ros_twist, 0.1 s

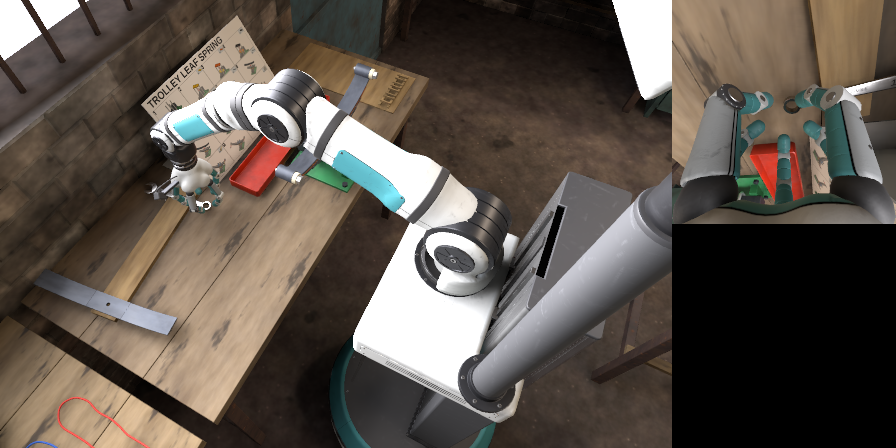R 724 -18 917, -5 0 -100, 44 -90 -2, 52, tips 0 -34 146, 33 -11 147, 20 28 146, -20 28 147, -32 -11 146. Base. Camera 74 448 1923, 25 -47 -85, -89 -46 0

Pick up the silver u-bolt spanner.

twist: {linear: {x: 0.007, y: -0.001, z: -0.006}, angular: {x: 0.00, y: 0.00, z: 0.00}}
gripper: {position: 0.053}
thumb: {thumb_x: 0.000, thumb_y: 0.000, thumb_z: 0.000}
index: {index_x: 0.000, index_y: 0.000, index_z: 0.000}
middle: {middle_x: 0.000, middle_y: 0.000, middle_z: 0.000}
ring: {ring_x: 0.000, ring_y: 0.000, ring_z: 0.000}
little: {little_x: 0.000, little_y: 0.000, little_z: 0.000}
cmd_vel: {linear: {x: 0.000, y: 0.000}, angular: {z: 0.00}}
